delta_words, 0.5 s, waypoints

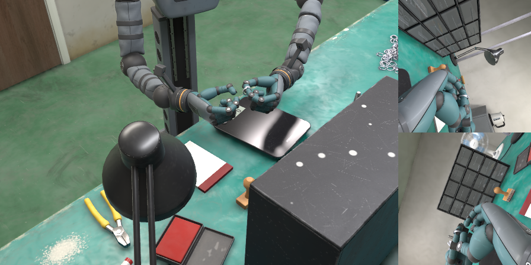R 77 648 864, 95 -29 10, 12 7 -99, 5, tips 17 33 106, 18 62 108, 6 43 74, -10 40 66, -21 39 60. L 84 638 864, -92 -26 -29, -26 -16 95, 0, tips 16 -41 106, 19 -50 108, 7 -45 63, -10 -43 56, -22 -42 51. Camera 1581, -2 66 75, 100 3 0

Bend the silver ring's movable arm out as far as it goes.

R right 7 tipaway 1 ccw 1 tipright 3 close 1t500500500i500500500m500500500r500500500l499501499 L left 1 away 1t502493496i501506496m500500500r500500500l500500500
